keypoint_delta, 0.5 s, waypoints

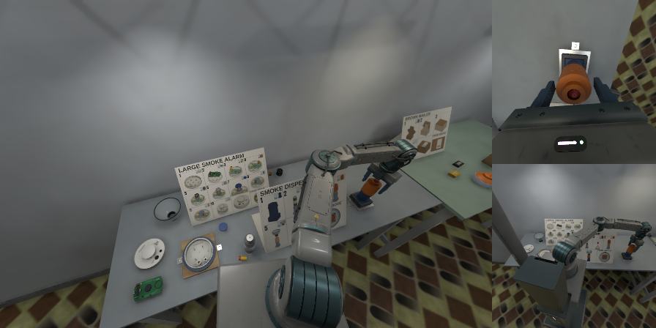R 615 672 513, 1 100 0, 46 0 -89, 76. Base. Camera 814, 0 72 70, 100 0 0

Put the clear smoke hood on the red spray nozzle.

R487436491489498496508501507 B500500500
